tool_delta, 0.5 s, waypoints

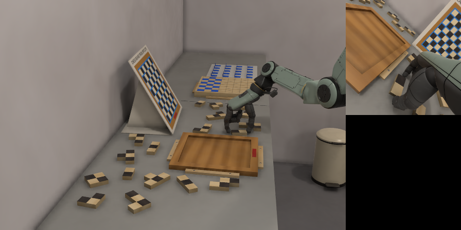R 264 639 1596, 0 100 0, -100 0 0, 40, tips 20 15 149, 20 96 150, 8 53 88, -13 49 78. Base. Camera 660, 0 34 94, 100 0 0

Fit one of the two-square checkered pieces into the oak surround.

R500500500500500500493t500506499i500492499m500500501r500500501
